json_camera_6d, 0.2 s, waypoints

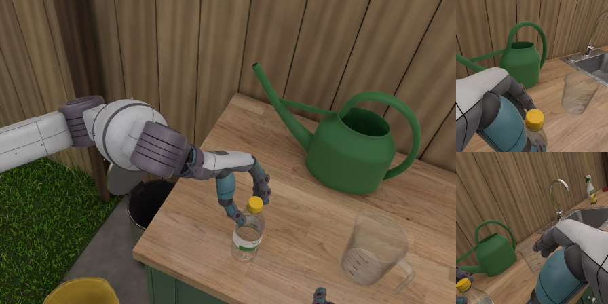R 93 268 791, -9 -30 95, 98 -17 3, 119, tips 21 -14 152, 30 130 154, 6 130 155. L 47 113 956, 37 82 44, -64 57 -51, 48, tips 22 -23 153, 30 -92 155, 6 -91 155. Camera 1910, 9 -63 -77
{"right": {"position": [0.093, 0.268, 0.791], "rotation": [-0.156, -0.937, -0.313, 0.984, -0.175, 0.034], "gripper": 0.119, "thumb": [0.021, -0.014, 0.152], "index": [0.030, 0.130, 0.154], "middle": [0.006, 0.130, 0.155]}, "left": {"position": [0.047, 0.113, 0.956], "rotation": [0.673, 0.097, -0.733, -0.642, 0.569, -0.514], "gripper": 0.048, "thumb": [0.022, -0.023, 0.153], "index": [0.030, -0.092, 0.155], "middle": [0.006, -0.091, 0.155]}}

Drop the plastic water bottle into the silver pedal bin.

{"right": {"position": [0.093, 0.268, 0.791], "rotation": [-0.156, -0.937, -0.313, 0.984, -0.175, 0.034], "gripper": 0.119, "thumb": [0.021, -0.014, 0.152], "index": [0.030, 0.130, 0.154], "middle": [0.006, 0.130, 0.155]}, "left": {"position": [0.049, 0.117, 0.958], "rotation": [0.672, 0.096, -0.734, -0.642, 0.570, -0.513], "gripper": 0.043, "thumb": [0.022, -0.027, 0.152], "index": [0.030, -0.087, 0.154], "middle": [0.006, -0.089, 0.154]}}
